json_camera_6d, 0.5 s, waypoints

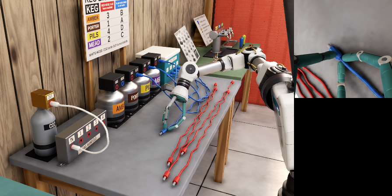R 88 135 1353, -37 90 -24, 40 39 83, 13, tips 0 -23 200, 7 1 195, -8 0 196. Base. Camera 643, 0 -93 -37
{"arm": {"position": [0.088, 0.135, 1.353], "rotation": [-0.839, -0.204, 0.504, 0.403, 0.389, 0.828], "gripper": 0.013, "thumb": [0.000, -0.023, 0.200], "index": [0.007, 0.001, 0.195], "middle": [-0.008, 0.000, 0.196]}, "base": [0.000, 0.000, 0.000]}

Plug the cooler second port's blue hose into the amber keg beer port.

{"arm": {"position": [0.085, 0.116, 1.347], "rotation": [-0.803, -0.225, 0.552, 0.439, 0.401, 0.804], "gripper": 0.012, "thumb": [0.000, -0.022, 0.199], "index": [-0.007, -0.003, 0.190], "middle": [0.007, -0.003, 0.190]}, "base": [0.000, 0.000, 0.000]}
